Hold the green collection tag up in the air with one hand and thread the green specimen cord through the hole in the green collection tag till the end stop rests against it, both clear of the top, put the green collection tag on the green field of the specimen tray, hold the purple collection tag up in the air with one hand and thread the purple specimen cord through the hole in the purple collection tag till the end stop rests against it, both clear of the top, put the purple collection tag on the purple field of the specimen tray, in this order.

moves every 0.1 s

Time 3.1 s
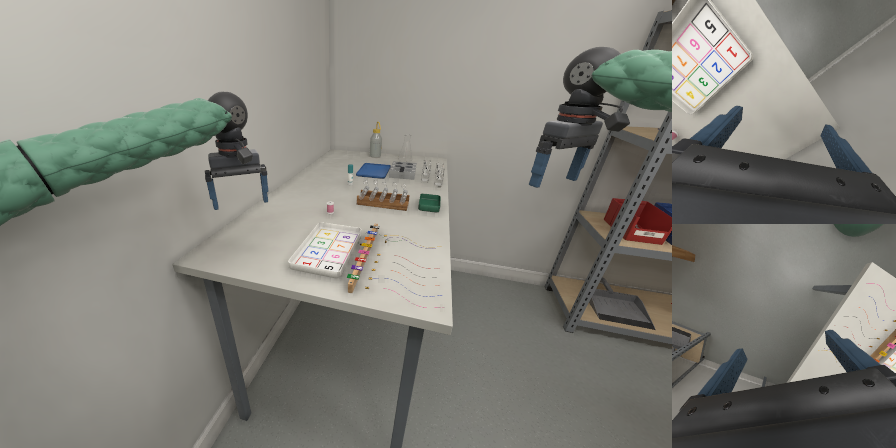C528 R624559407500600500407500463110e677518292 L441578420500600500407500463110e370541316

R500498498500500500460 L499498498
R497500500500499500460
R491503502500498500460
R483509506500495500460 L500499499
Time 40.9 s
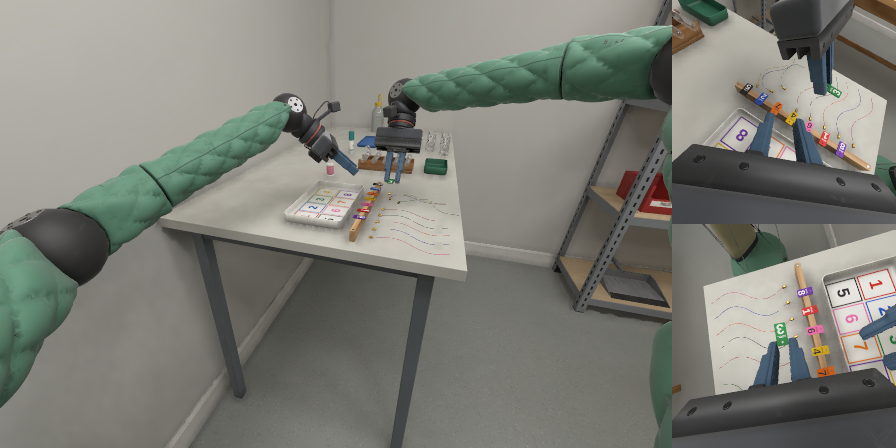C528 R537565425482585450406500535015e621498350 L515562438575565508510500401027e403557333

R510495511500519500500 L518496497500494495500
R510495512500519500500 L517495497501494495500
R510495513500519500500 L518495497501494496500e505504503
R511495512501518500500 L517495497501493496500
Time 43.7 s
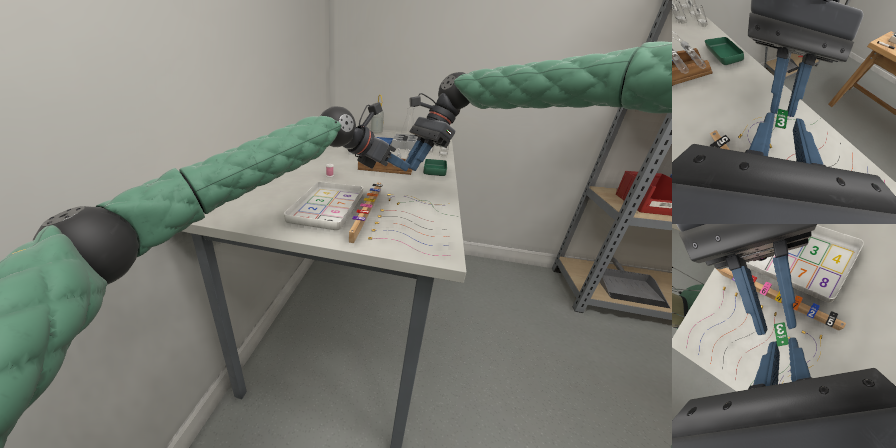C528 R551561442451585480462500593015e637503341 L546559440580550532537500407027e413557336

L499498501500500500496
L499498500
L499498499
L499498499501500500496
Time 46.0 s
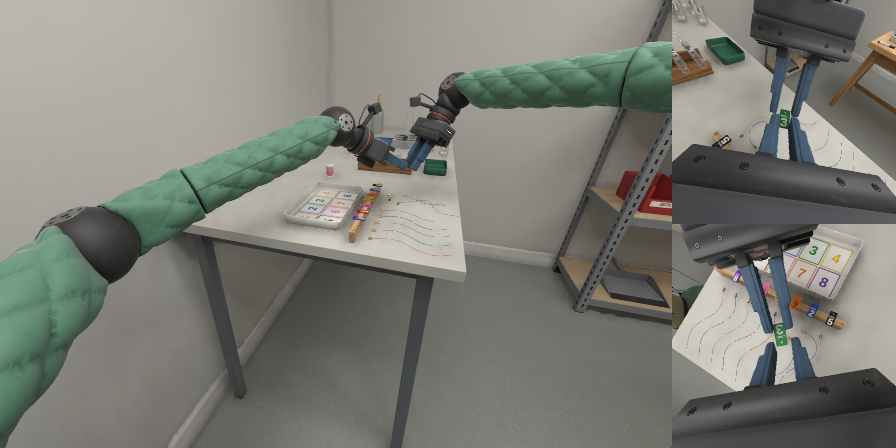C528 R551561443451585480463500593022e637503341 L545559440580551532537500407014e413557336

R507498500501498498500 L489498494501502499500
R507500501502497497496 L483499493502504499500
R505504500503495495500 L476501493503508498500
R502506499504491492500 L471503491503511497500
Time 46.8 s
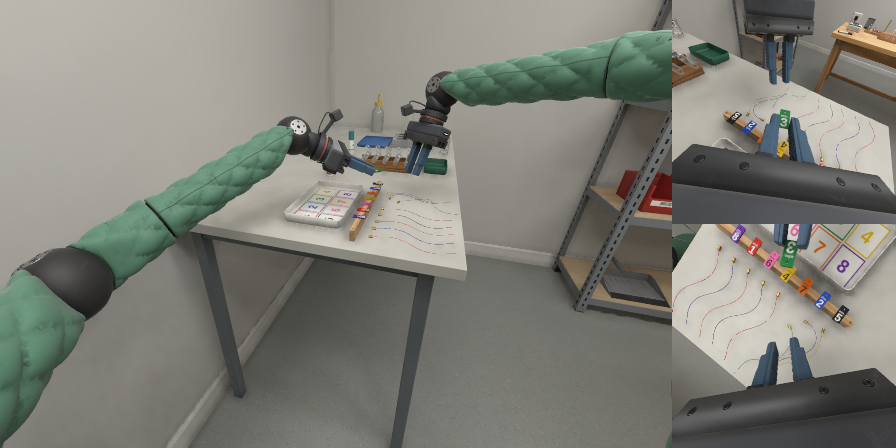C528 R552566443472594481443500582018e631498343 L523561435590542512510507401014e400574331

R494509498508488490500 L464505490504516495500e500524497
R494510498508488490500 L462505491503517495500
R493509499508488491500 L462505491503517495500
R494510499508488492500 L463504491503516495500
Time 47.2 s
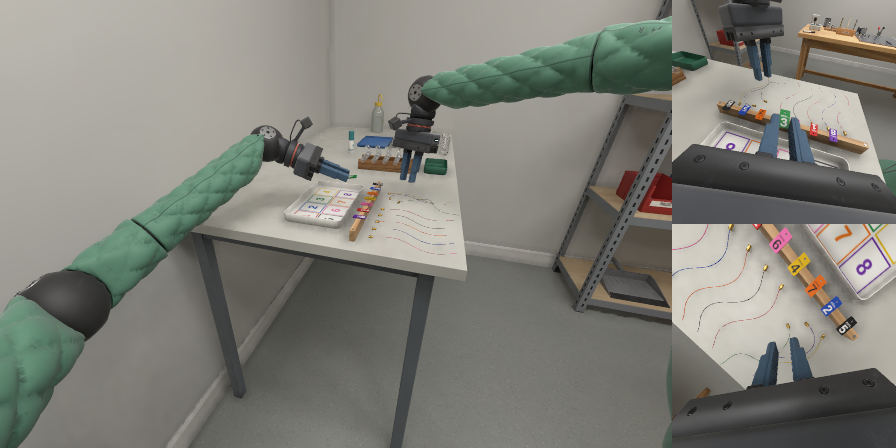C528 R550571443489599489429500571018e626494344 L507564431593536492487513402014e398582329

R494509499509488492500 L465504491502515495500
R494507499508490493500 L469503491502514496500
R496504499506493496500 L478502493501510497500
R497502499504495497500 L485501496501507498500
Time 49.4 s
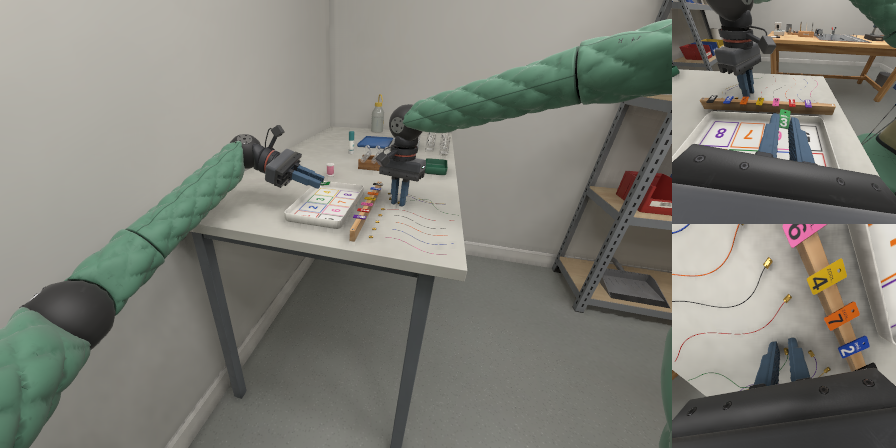C528 R545587440500600500418500558014e624493346 L492567428592529473467518407014e399586329

R499500499500500500496
hold
R499500499500500500497
hold
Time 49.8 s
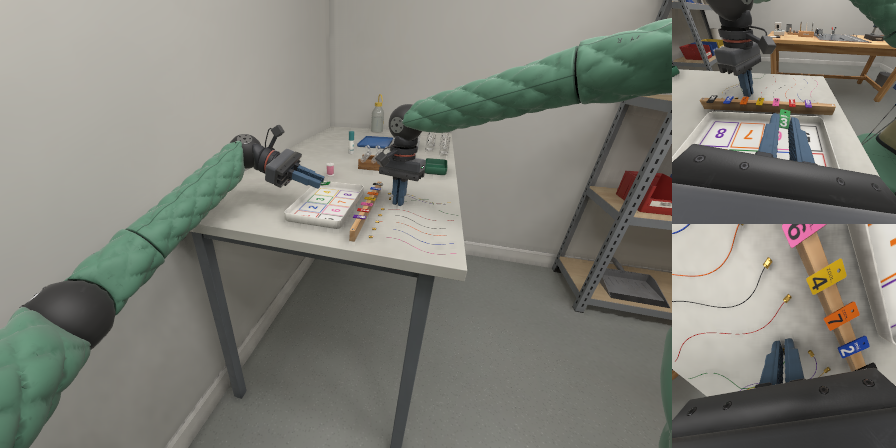C528 R545587440500600500418500558005e623493346 L492567428592529473467518407014e399586329

R499500499500500500497
hold
hold
R500500499500500500506
hold
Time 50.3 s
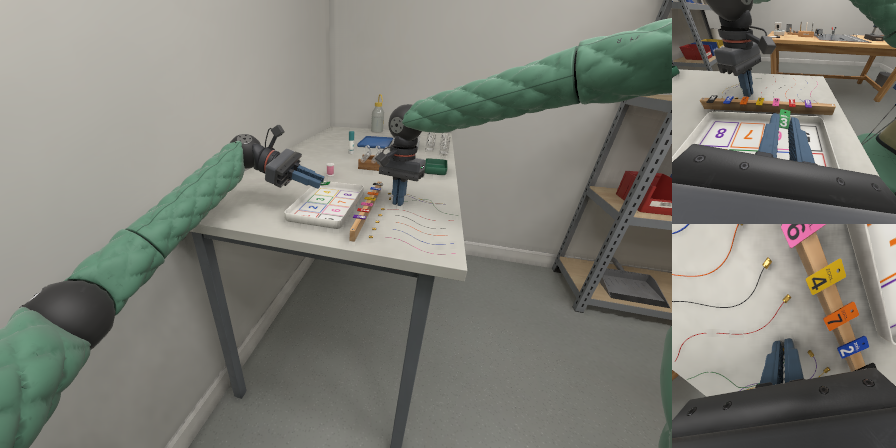C528 R545587440500600500418500558004e623493346 L492567428592529473467518407014e399586329

hold
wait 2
R500497499
R500493499
R499486498500500501500
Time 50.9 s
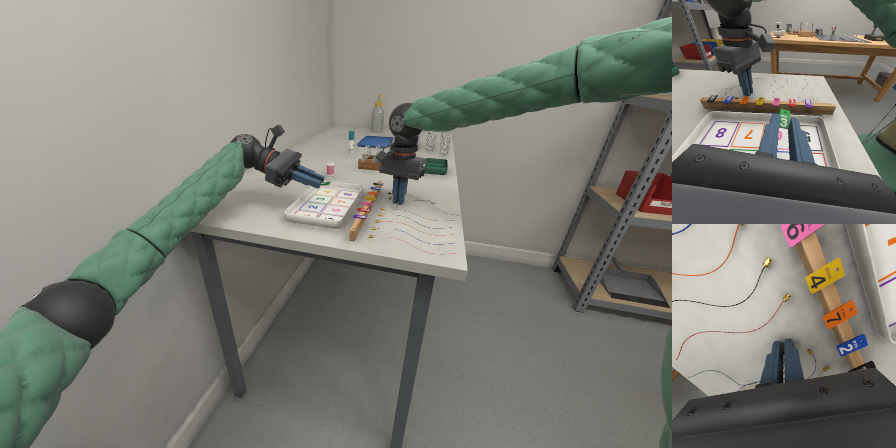C528 R545585440500600500418500558005e623493346 L492567428592529473467518407014e399586329

R498480497499501501500
R498474496498504501500
R496469495497506502500
R495464494495507504500
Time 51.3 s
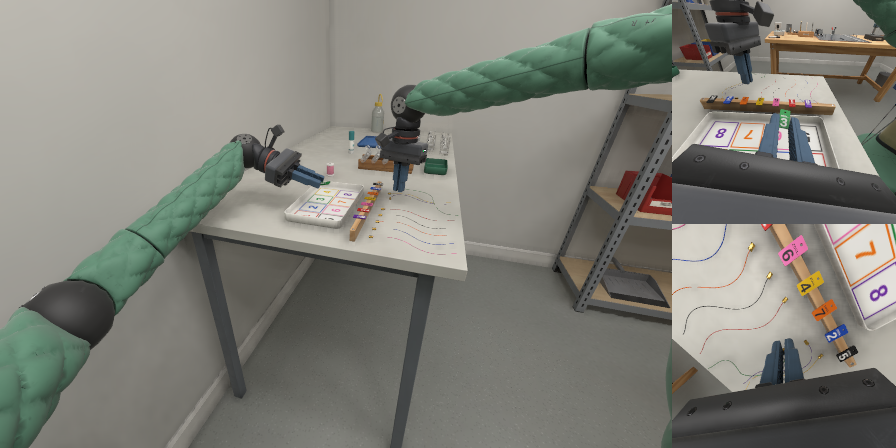C528 R544574439497600496422500563005e624490344 L492567428592529473467518407014e398586329

R494461493494509505500
R493459493493512507500 Le506496503
R491457492492514508500
R490456491492515509500
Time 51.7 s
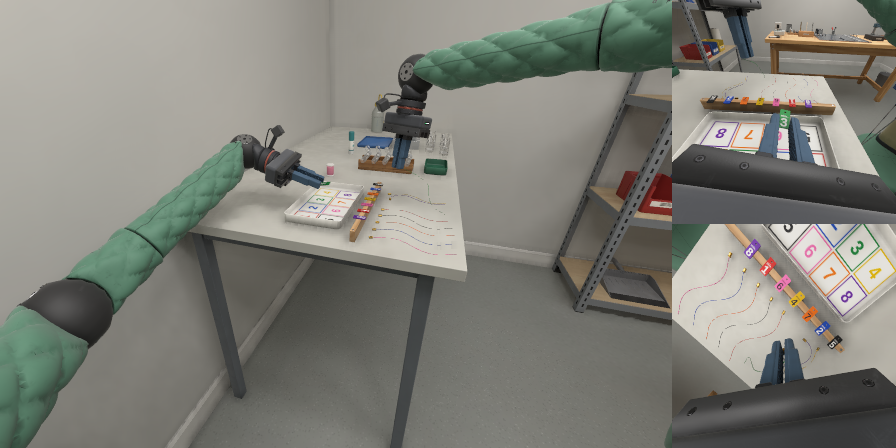C528 R541559436486598488433500575005e625488341 L492567428592529473467518407014e398585329

R490456490493514509500e501503501
R490456491493515510500e507512504
R490458491493515511500e508514504
R489461491494515511500e507509501 L501498499
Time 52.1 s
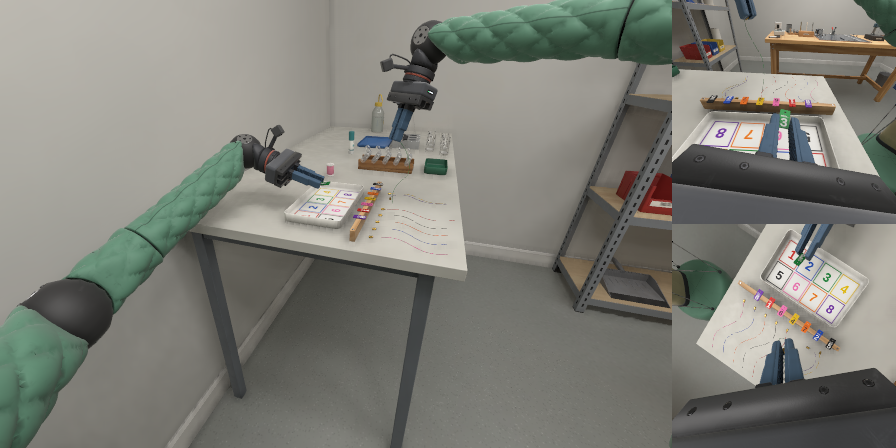C528 R537539433466593483454500589005e629489339 L492567428592529473467518407014e398585329

R488464490495514511500e505504499 L502498498
R487468490496515511500 L502498497
R486472489496515512500 L503499497
R485478488497515512500e516517500 L504498497
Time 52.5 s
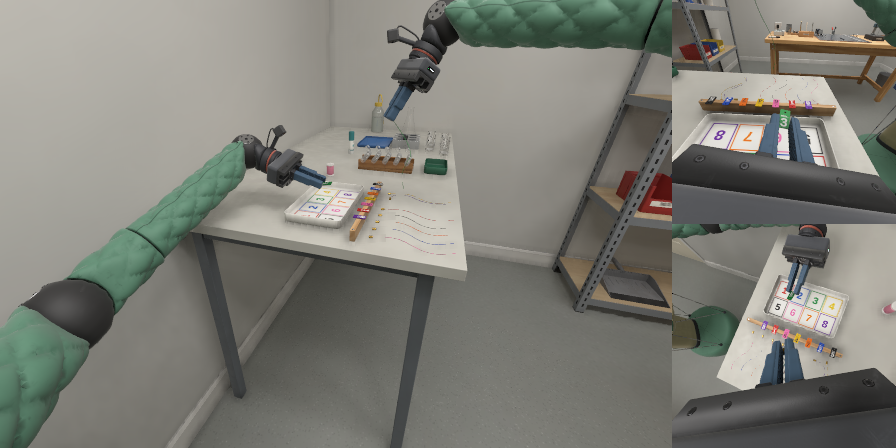C528 R532528429451586486472500596005e634490335 L493567427592529473467518407014e398585329

R485481488497515513500e519522500 L505498497499501500500
R486485489498515513500e516517497 L505498497
R484485488499515512500e514512494 L505498496
R483484487500515512500e514509493 L505497495
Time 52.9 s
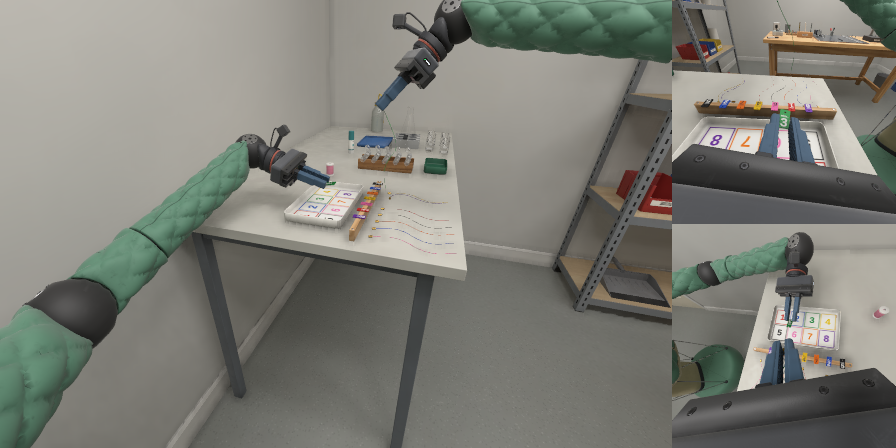C528 R524520424432573498498500600005e644496330 L496566426591529472466517407014e399585329

R484484488500514512500 L505498496
R487487490501513511500 L506499496
R489489491501512510500 L507499496
R491490492501510508500 L508498496
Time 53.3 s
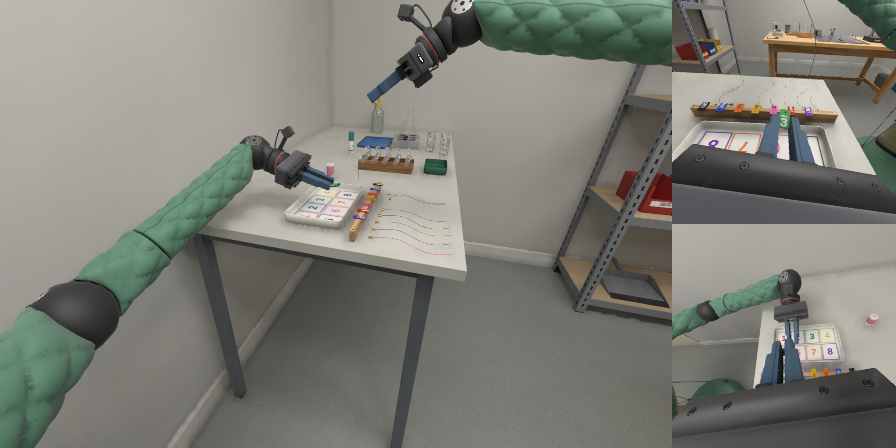C528 R520516421423563511515500599005e650499325 L498567425591529472466517407014e400586330

R493491494501507506500 L508498495
R494493495501505504500 L509498495499500500500
R496496497501503503500 L510498495
L511498495
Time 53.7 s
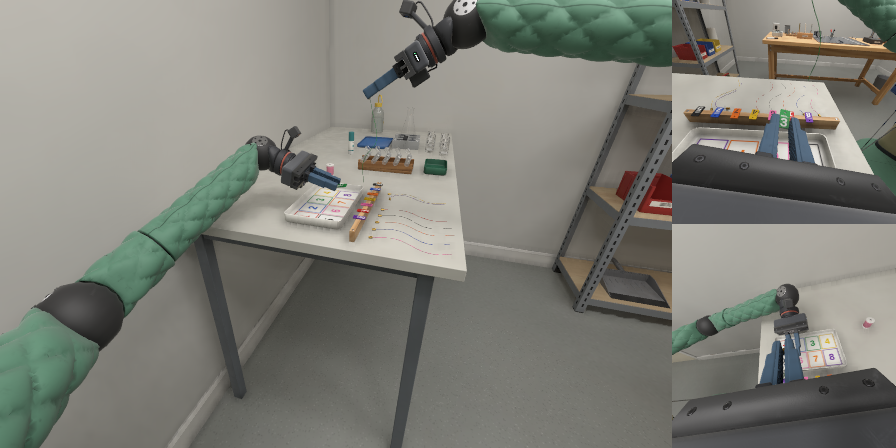C528 R517514419420557519523500597005e652499323 L503567424591529471466516407014e401587330

R500498498 L512498494
L512498494
L511498493
L512498493
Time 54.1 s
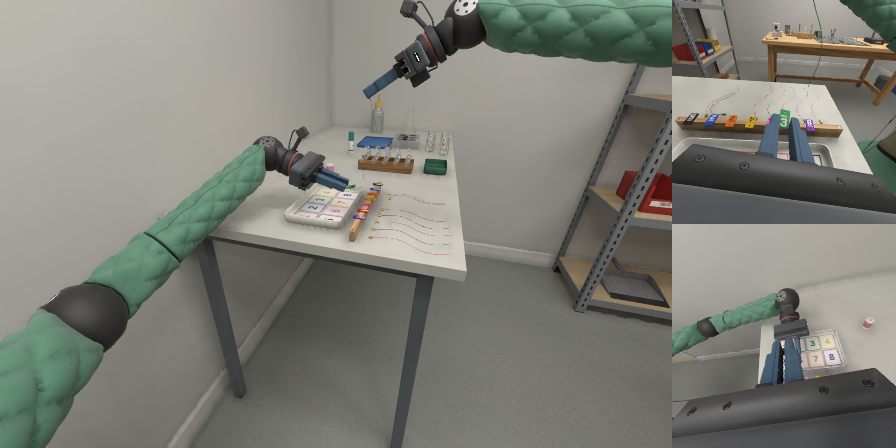C528 R517514419420557519523500597005e653499323 L508566422591529471466516407014e402588330

L512499494499500500500
L510499495
L509498495
L507498496
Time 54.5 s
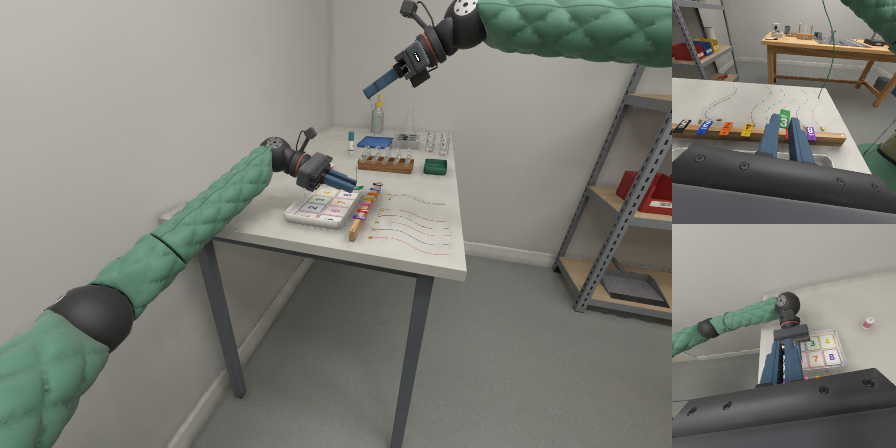C528 R517514419420557519523500597005e653499323 L513566420591529471466515407014e404589331

L506498496
L504498497
L502498498
hold
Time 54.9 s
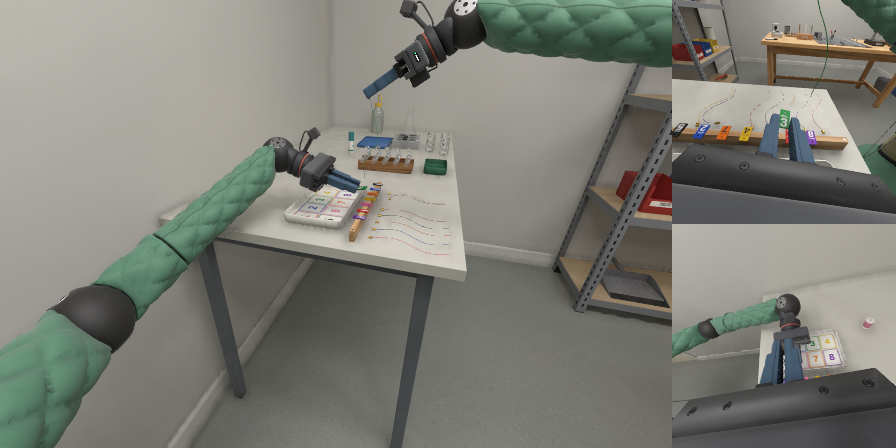C528 R517514419420557519523500597005e653499323 L515567419591529471466515407014e405589331

L500498498
hold
hold
hold
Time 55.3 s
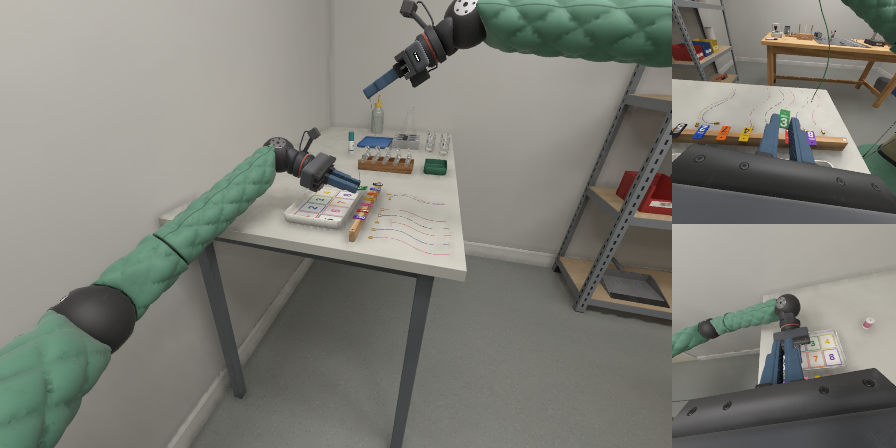C528 R517514419420557519523500597005e653499323 L515566419591529471466515407014e405589331

hold
hold
L499498499
hold
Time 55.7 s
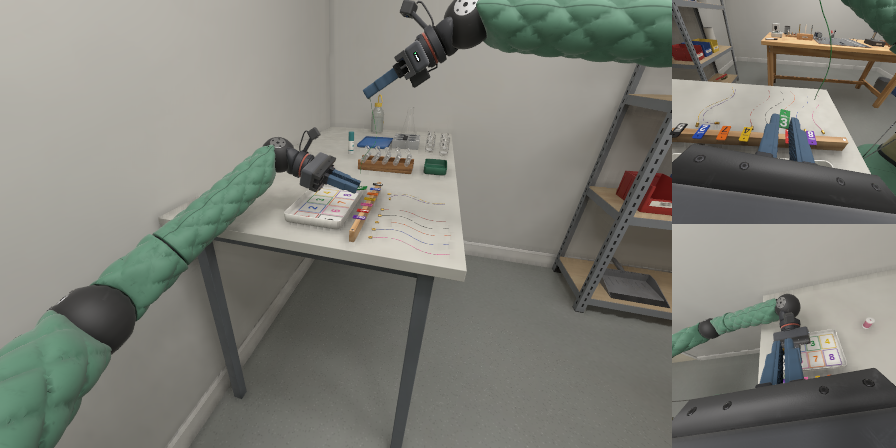C528 R517514419420557519523500597005e653499323 L515566419591529471466515407014e405589331

hold
hold
hold
hold
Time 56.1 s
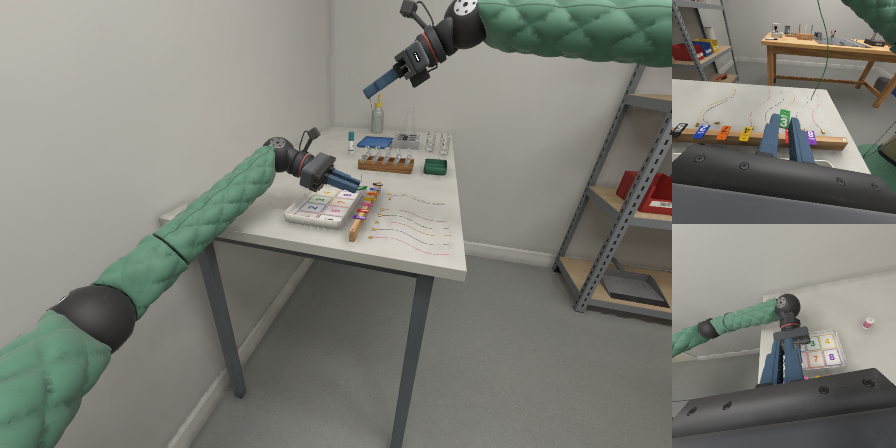C528 R517514419420557519523500597005e653499323 L515566419591529471466515407014e405589331

hold
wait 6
L499498497499500501500e502496501
L498497493
L497495489498500502500
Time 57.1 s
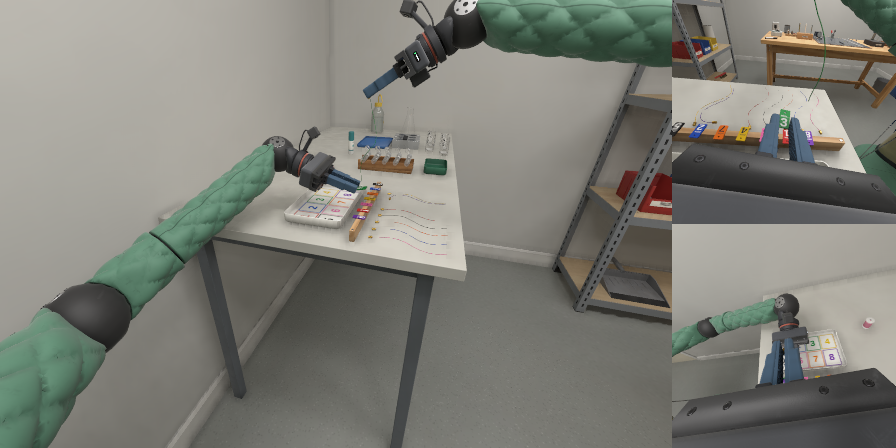C528 R517514419420557519523500597005e652499323 L514566418591530471466513407014e403588330

L497494486497500503500
L496494485497499504500
L496495485497500504500
L497495488497500503500
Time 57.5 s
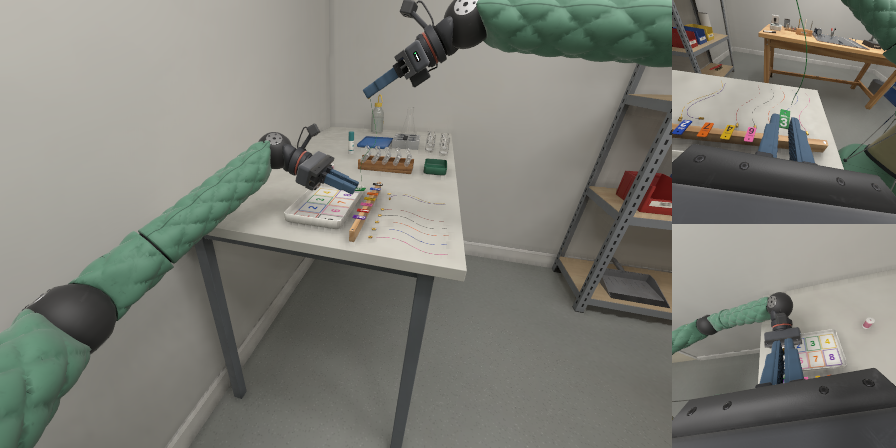C528 R517514419420557519523500597005e653499323 L513565413590533470466507406014e398587329

L498496491
L499497494
hold
hold
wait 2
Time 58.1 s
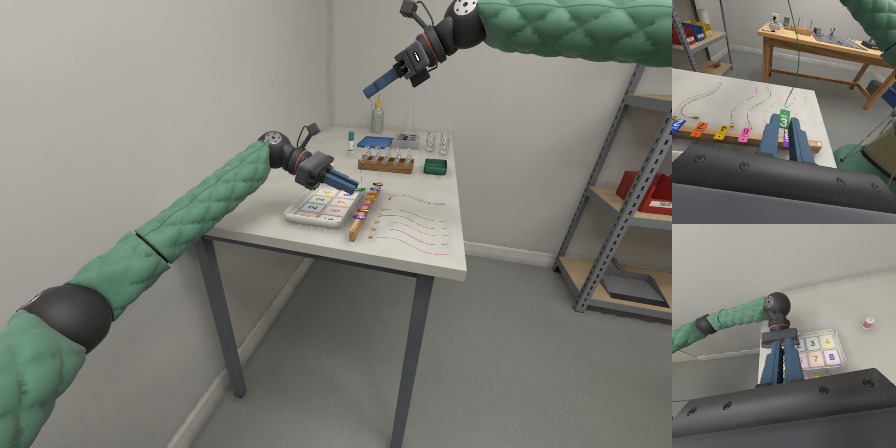C528 R517514419420557519523500597005e653499323 L513564411589533470466506406014e397587329

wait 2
L500497499
L500495500
L500493500
L500492500
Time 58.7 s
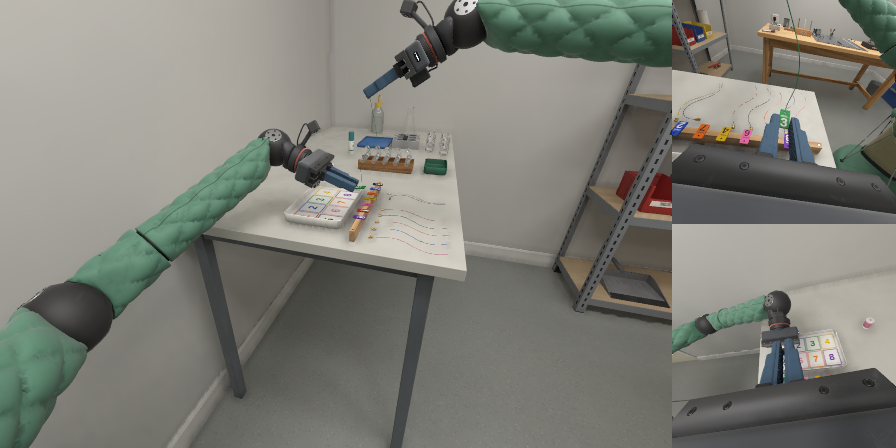C528 R517514419420557519523500597005e653499323 L513563411589533470466506406014e397586329

L499493500
L498494499
L497495499
L497495500
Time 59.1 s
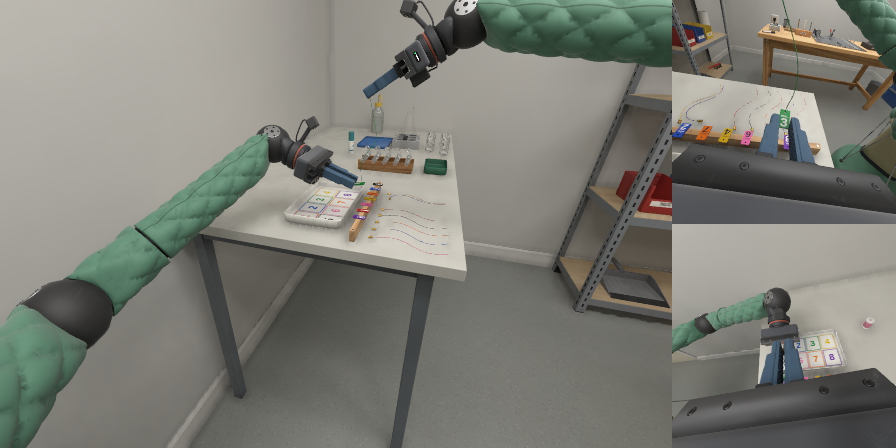C528 R517514419420557519523500597005e653499323 L512560411589534470466506406014e398585329

L497495500
L497495500
L497495500500500501500
L497495500
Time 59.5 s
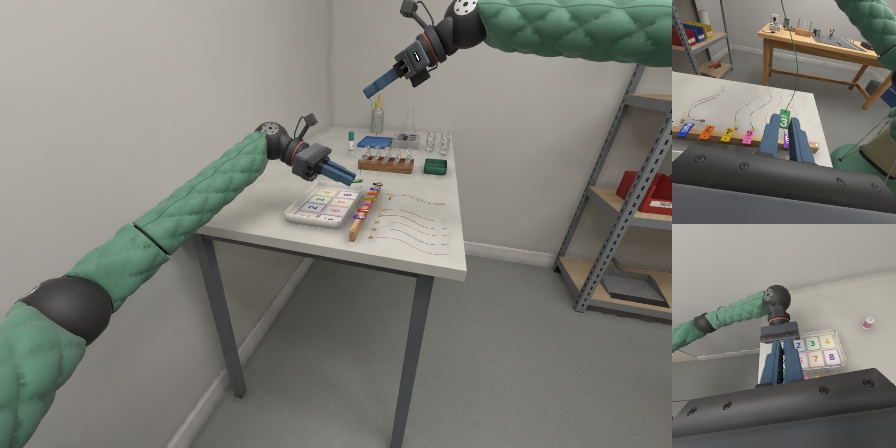C528 R517514419420557519523500597005e653499323 L511559412589534470466505406014e397584329

L498495499502500502500
L499494497504500504500
L499492496504499505500
L498490496504499505500
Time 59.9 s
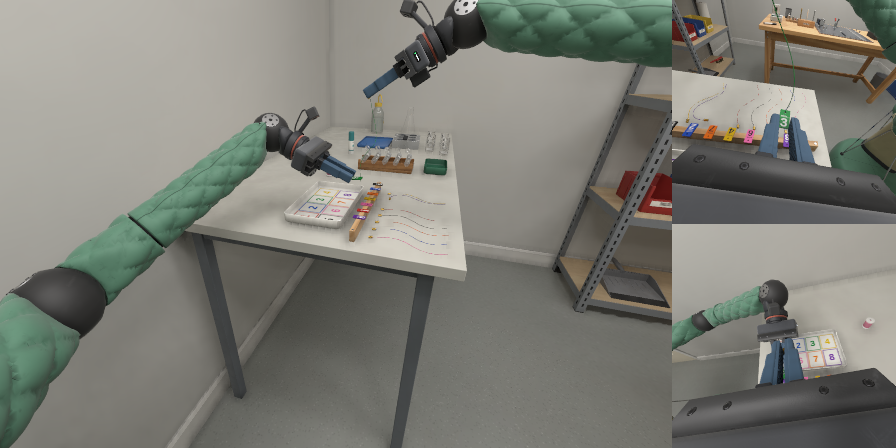C528 R517514419420557519523500597005e653499323 L511557411587541472466508406014e396580330

L497487496503500505500
L497484496501500505500
L499484497500499507500e504476504
L502484497499499510500
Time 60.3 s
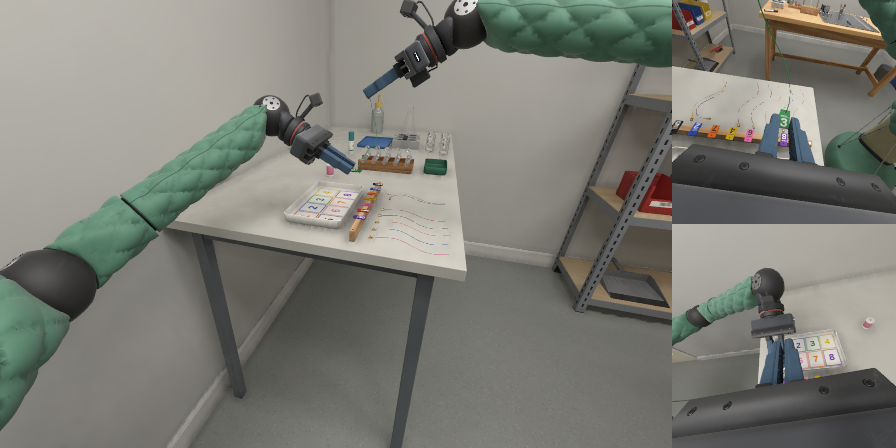C528 R517514419420557519523500597005e653499323 L510551410583549473466505406014e395572330

L503484495499500512500
L504486493499500512500
L503488493499500510500
L502492494499500507500
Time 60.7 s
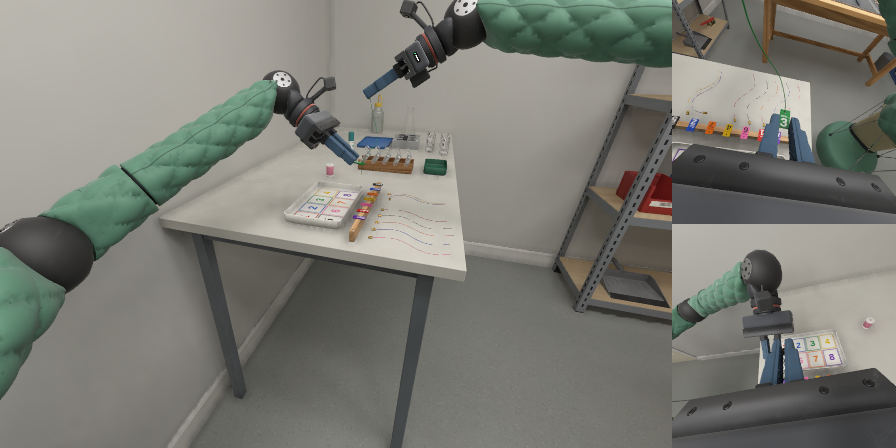C528 R517514419420557519523500597005e653499323 L512546408574561472466498406014e398559332

L500495496
L500497498500500501500
hold
hold
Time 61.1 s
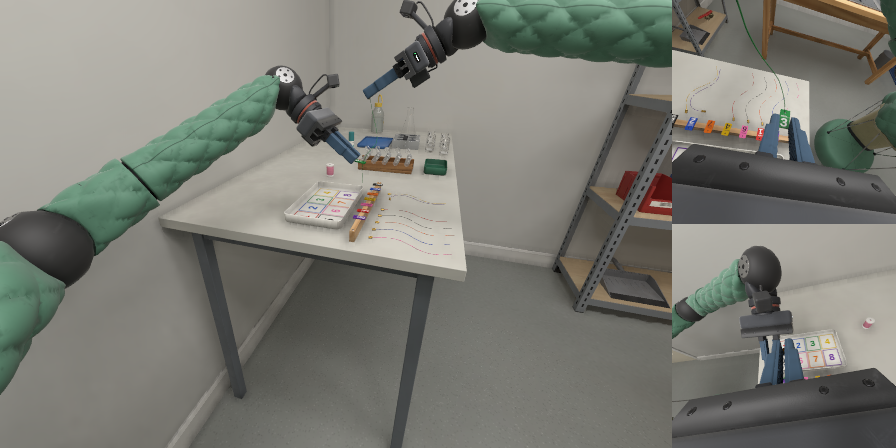C528 R517514419420557519523500597005e653499323 L512546408573562472466497406014e398557332

hold
R499499498 L502498500499500501500
R499499498501501501500 L506497502499500503500
R500500499 L512496503498500505500
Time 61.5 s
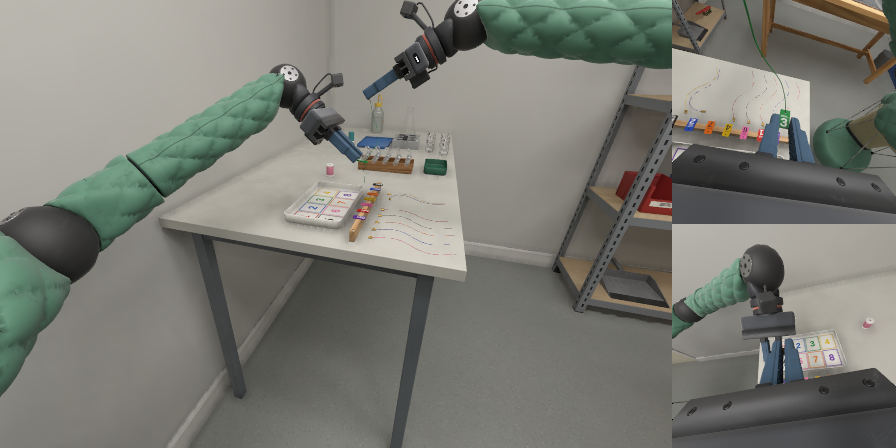C528 R517514419420556520524500597005e653500322 L514545409571564471466495406014e401555332

R501501498501500502500 L516495505497500506500
R500503498501500503500 L518494507496501507500
R500503499501500504500 L517493508494501507500
R499503499501500504500 L514494508493500504500
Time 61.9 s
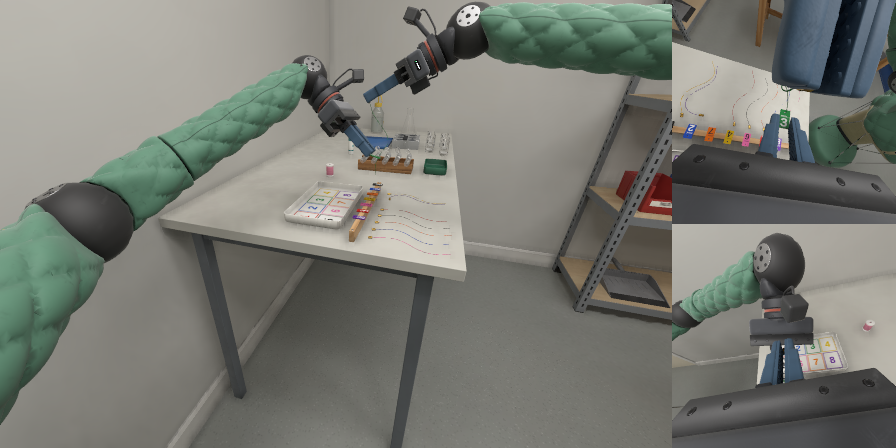C528 R517516419417552520524500597005e655503323 L522543413564568464466484407014e413548336

R499504498501500504500 L510494509492499500500
R499505498501500504500 L506495510492498495500
R500505498501500504500 L504495509493497490500
R499505498501500504500 L497496509495496487500e505519502
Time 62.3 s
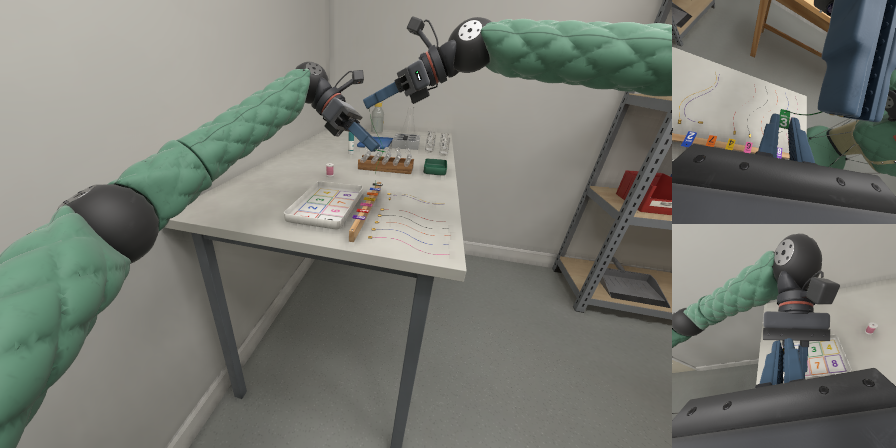C528 R517519419414547521524500597005e657508323 L524542417571557460467477409014e422549337

R499504498501500504500 L493495507497497486500e500520501
R499502498501500503500 L491495505498498489500e501515501
R500501498501500502500 L492496503499498493500
L495497501
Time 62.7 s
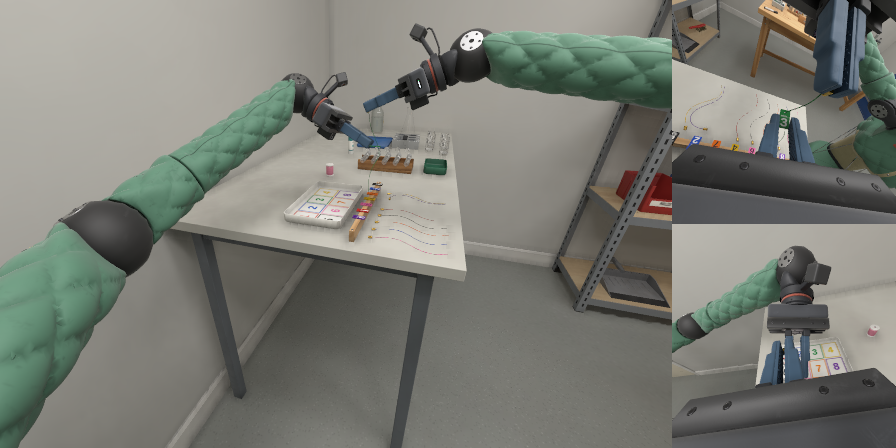C528 R517521419412543522524500597005e659511323 L521541420580546461467479408014e418555337

L498499499500500499500
hold
hold
R500498498
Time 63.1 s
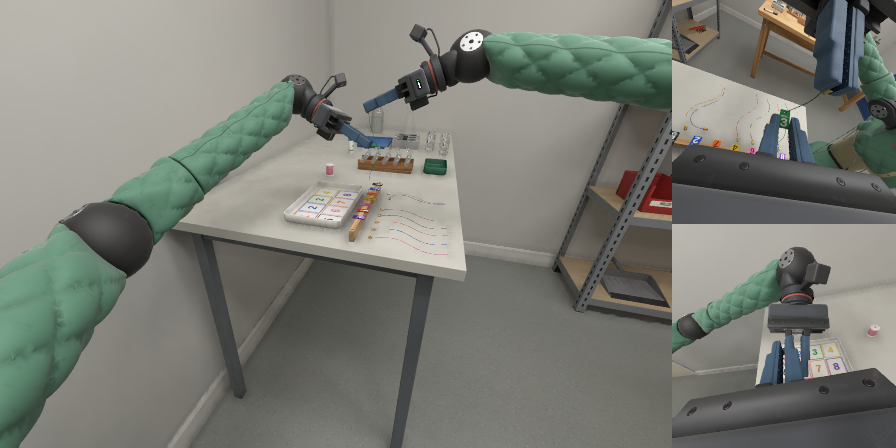C528 R517521419412543522524500597005e659512323 L521541420580545461467479408014e418556337

hold
hold
hold
R499499499500500501500 L497497499500500499500
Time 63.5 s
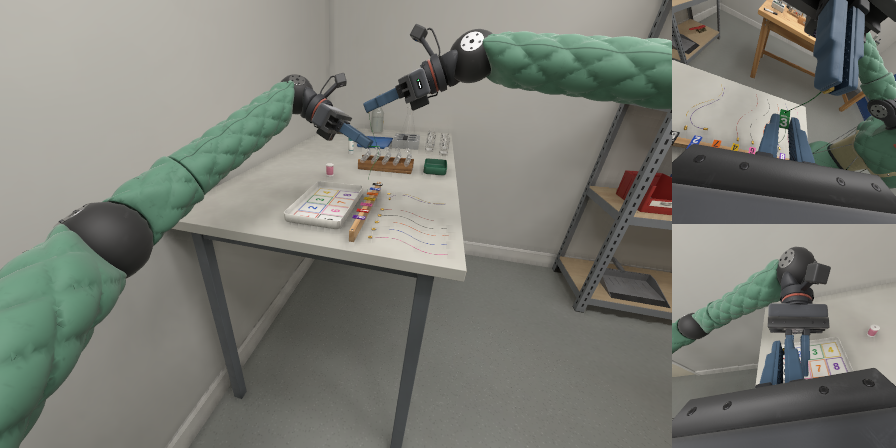C528 R517520419412543522524500597005e659512323 L521541420580545461467479408014e418556337

R499500499500500502500 L494496499501500498500
R499502499501499503500 L491495498501499497500
R499502498501499503500 L490494498501499496500
R500503498501500503500 L491493498502500496500
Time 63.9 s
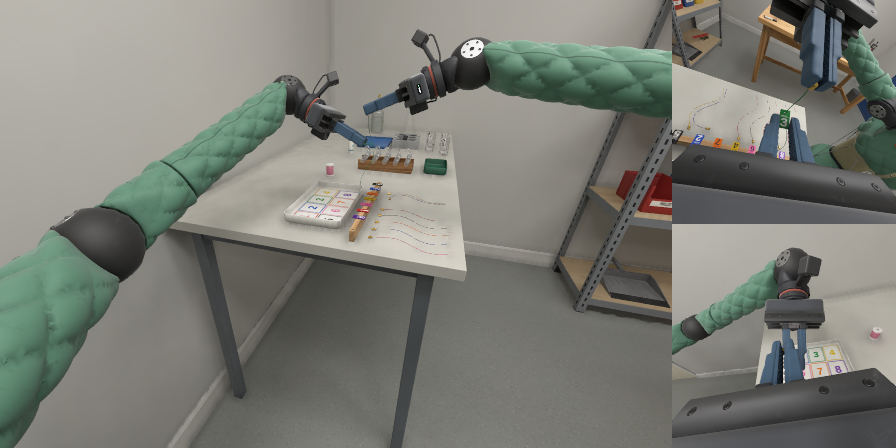C528 R517522419410539521523500597005e660515324 L517539420582542462467482408014e415558336

R500503498501500504500 L493493497503500497500
R500503498501500504500 L496493496504500499500
R500503498501500503500 L497492496504500500500
R500503498501500503500 L497492497505500501500
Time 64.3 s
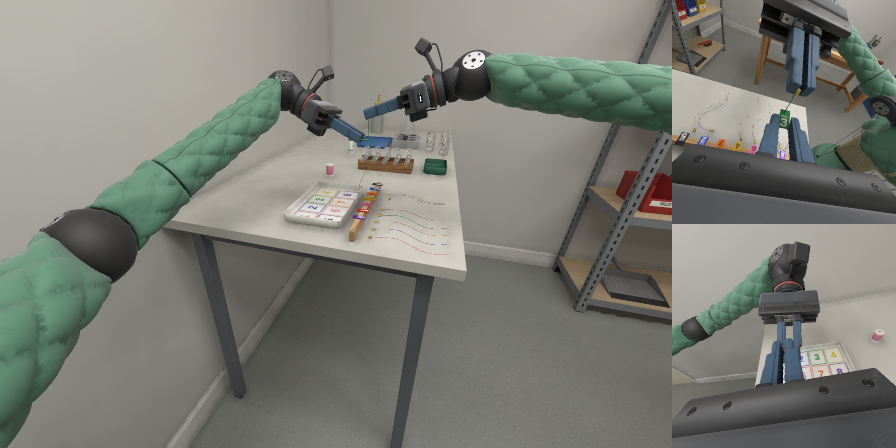C528 R517524419408534522523500597005e662519324 L516537419583543464466488407014e412558336

R500503499500500503500e501518508 L498493497505500501500
R499502499500500503500 L499494497503500501500
R500502499 L499495498502500501500
R500500498501500501500
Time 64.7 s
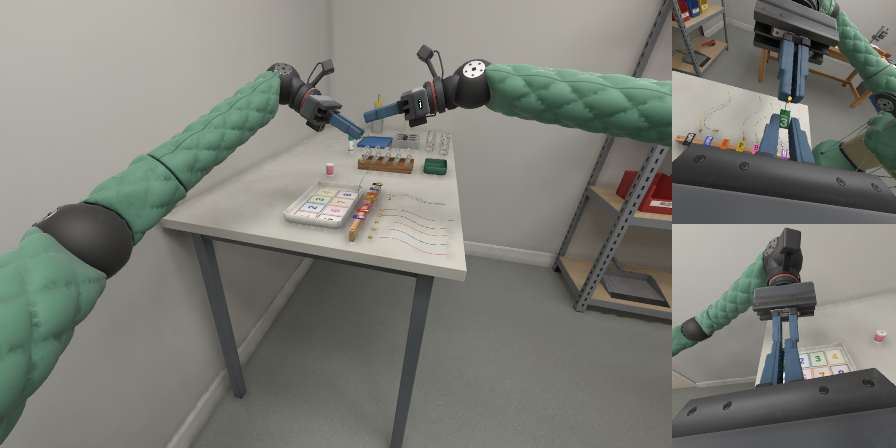C528 R517526419407531522523501597005e663524325 L515535419582546466466491406014e411556335

R499498497
hold
hold
hold
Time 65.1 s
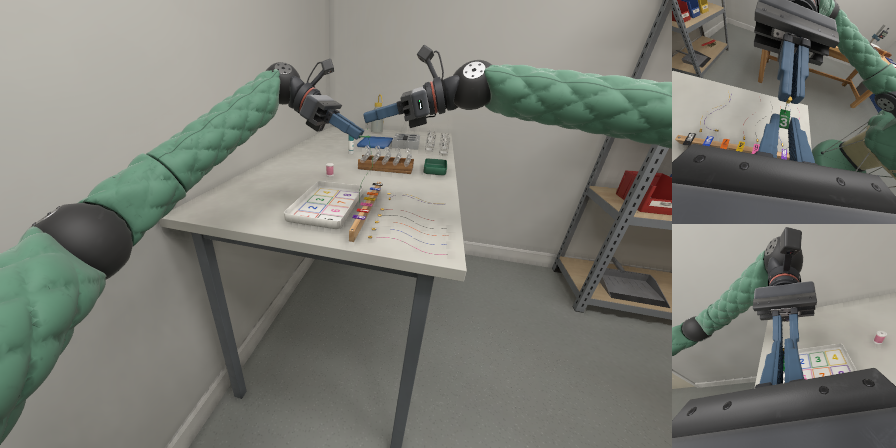C528 R517526419407530522523500597005e663524325 L515535419582546466466491406014e411556336

hold
L500495499501501500500
R500498498 L499492499502501500500
L499488500504500500500
L499486501504500499500
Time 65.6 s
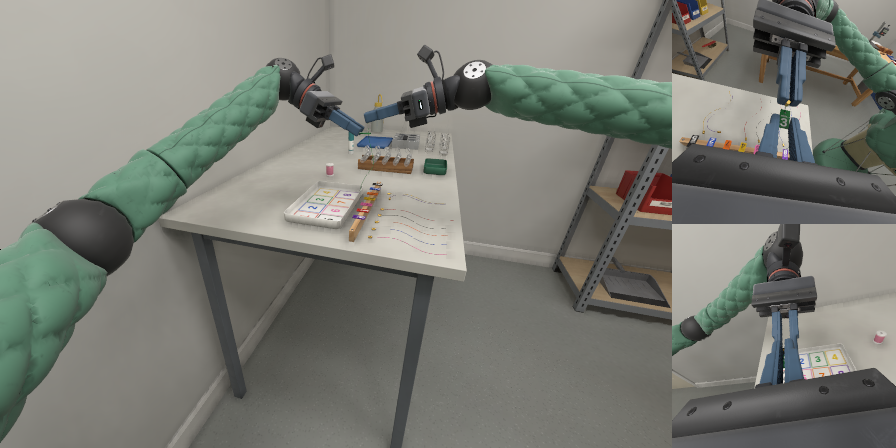C528 R517526419407530522523500597005e663525325 L515533420582547467466494406014e412554336

R499498498500500499500 L499488500503500499500
L499490500502500499500
L499493499
L500495499501500500500
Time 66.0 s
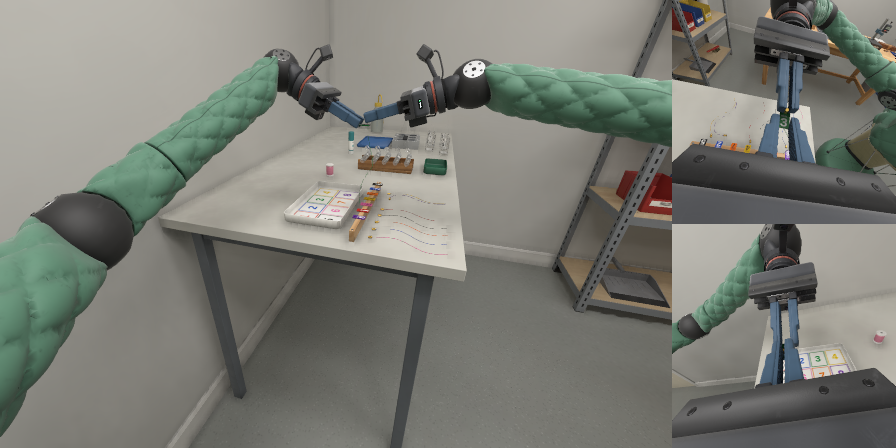C528 R517526419407531522523500597005e663524325 L515529420582547469466497406014e412552336

L500497498
hold
hold
hold
R500498499500500500510
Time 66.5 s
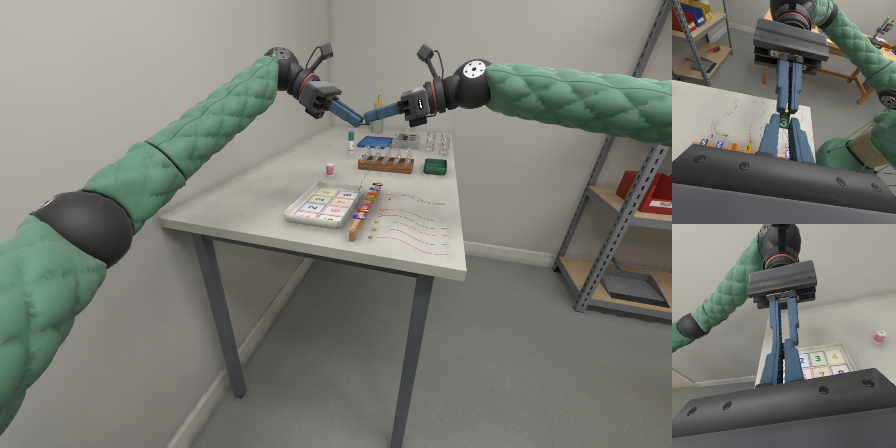C528 R517526419407531522523500597005e663524325 L515529420582548469466498406014e412551336

R500498499500500500508
hold
hold
hold
hold
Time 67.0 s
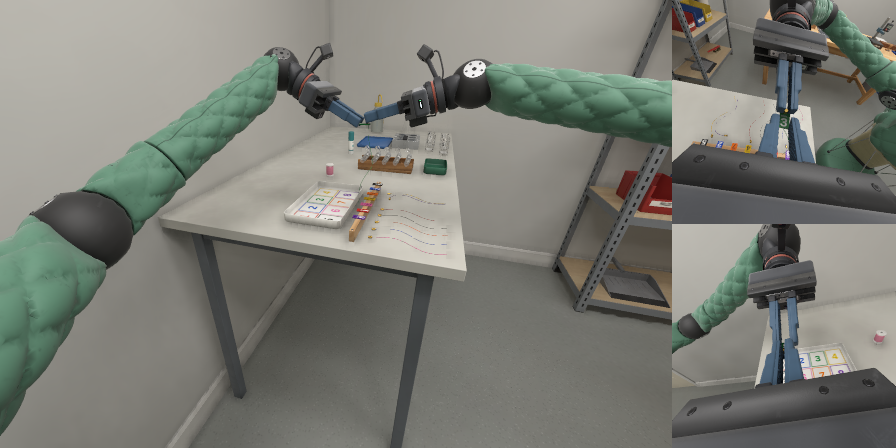C528 R518526419407531522523500597012e663524325 L515529420582548469466498406014e412551336

hold
hold
hold
hold
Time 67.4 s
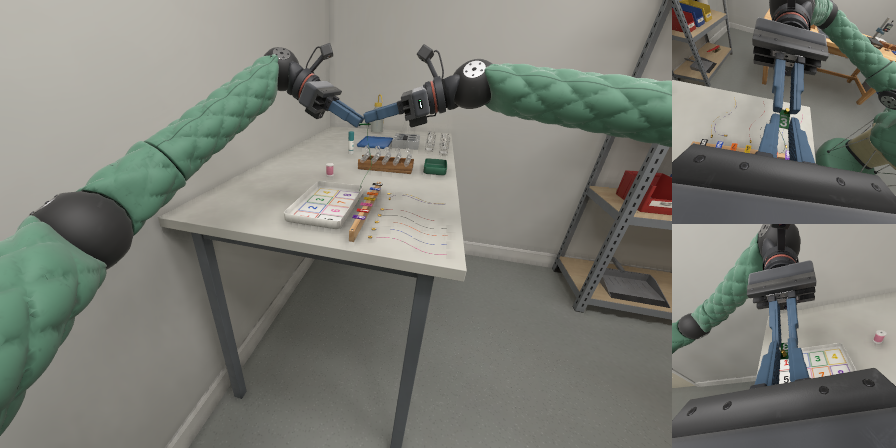C528 R518526419407531522523500597013e663524325 L515529420582548469466498406014e412551336

hold
R501498497 L498498499
R504498497 L496499500
R507498496 L494499500501500500500
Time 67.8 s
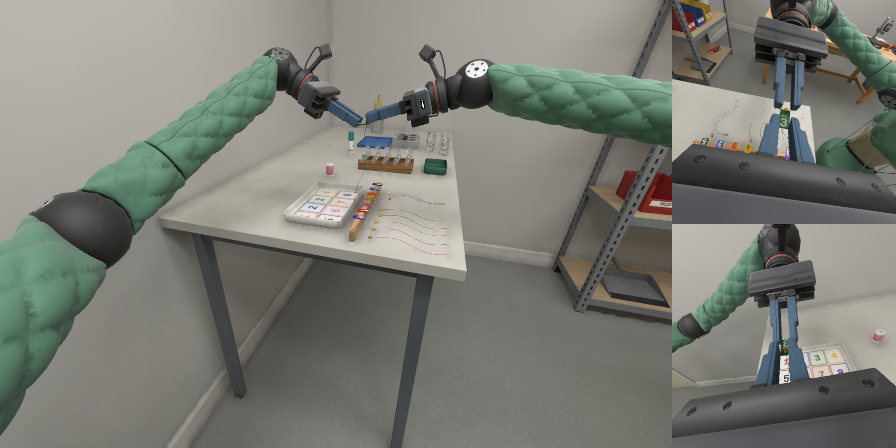C528 R518526419407531522523500597013e664525324 L514529421582548469466498406014e412551336

R508499495 L492499500502500501500
R507500492 L487499499
R505501490 L482499497501501501500e496499498
R498503487 L475499494501502501500e491500497
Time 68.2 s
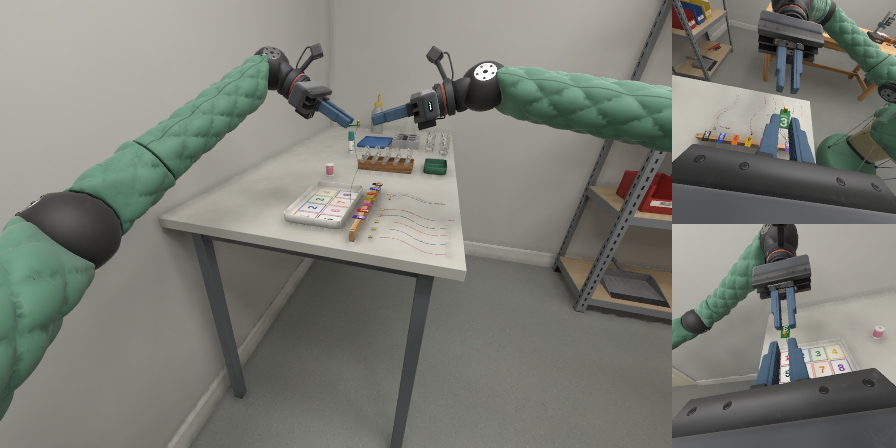C528 R522527416407531522523500597013e666528322 L508529420581549469465499406014e409551335

R491506484e500507502 L470497491501503500500e487501498
R484509481 L465497488501504500500
R480512481 L463498485500504500500
R478511480 L462497484500504500500
